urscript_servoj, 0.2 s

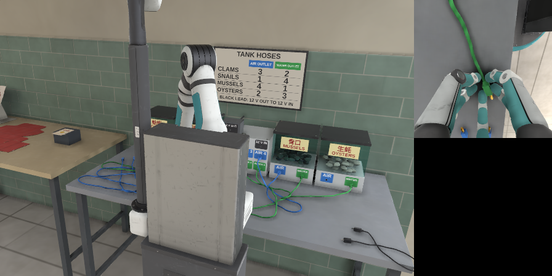R joints -46 17 142 1 20 -78, 283 235 15, 0 1 -100, -55 84 0, 27, tips 0 -20 147, 19 -6 147, 14 18 147, -13 17 147, -19 -6 147. Torso joints 619. Base. Camera -824 -307 751, 88 34 -34, 37 -93 2
servoj([-0.8071, 0.3013, 2.4810, 0.0094, 0.3496, -1.3547])
rq_move(212)
set_thumb([0.000, -0.020, 0.147])
set_index([0.019, -0.006, 0.147])
set_middle([0.014, 0.018, 0.147])
set_ring([-0.013, 0.017, 0.147])
set_little([-0.019, -0.006, 0.147])
set_torso([0.619])
set_base([0.000, 0.000, 0.0000])

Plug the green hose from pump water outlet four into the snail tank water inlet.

servoj([-0.8066, 0.3058, 2.4814, 0.0064, 0.3472, -1.3523])
rq_move(236)
set_thumb([0.000, -0.014, 0.144])
set_index([0.011, -0.004, 0.143])
set_middle([0.007, 0.011, 0.143])
set_ring([-0.006, 0.009, 0.142])
set_little([-0.010, -0.003, 0.143])
set_base([0.000, 0.000, -0.0001])
